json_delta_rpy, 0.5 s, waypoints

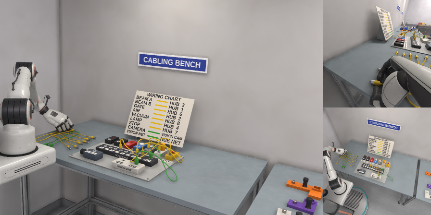R 700 375 -1, 51 9 -86, 18 -98 0, 12, tips 24 42 155, 25 90 157, 9 62 105, -14 57 94, -30 56 85. Base. Camera -794 -1199 671, 85 47 -22, 50 -87 6

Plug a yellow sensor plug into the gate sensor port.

{"arm": {"position": {"x": 0.0, "y": 0.0, "z": -2.0}, "rotation": {"roll": 0.1, "pitch": 0.6, "yaw": -0.8}, "grip": 0.04, "thumb": {"thumb_x": 0.2, "thumb_y": 5.0, "thumb_z": 0.0}, "index": {"index_x": 0.0, "index_y": -5.1, "index_z": -0.1}, "middle": {"middle_x": -0.2, "middle_y": -0.4, "middle_z": 0.5}, "ring": {"ring_x": -0.1, "ring_y": -0.1, "ring_z": 0.4}, "little": {"little_x": 0.0, "little_y": 0.2, "little_z": -0.4}}, "base": {"forward": -0.1, "left": 0.3, "turn_left": 0.0}}
